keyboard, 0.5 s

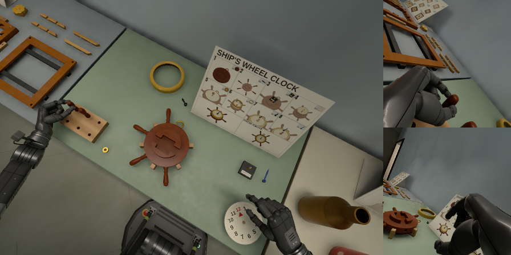R 203 590 -35, -50 67 55, -17 -70 70, 29, tips 15 16 124, 15 77 126, 6 44 74, -10 40 66, -22 39 60. L -434 710 321, 74 22 64, 66 0 -76, 7, tips 15 -30 125, 15 -61 126, 7 -44 74, -10 -40 66, -21 -39 59. Base. Camera 788, 6 95 32, 100 -6 0

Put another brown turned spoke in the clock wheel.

L> r32 x7 thumb 1 -7 -2 index 1 7 -3 middle 0 -1 -4 ring 0 0 -5 little 1 -1 -5
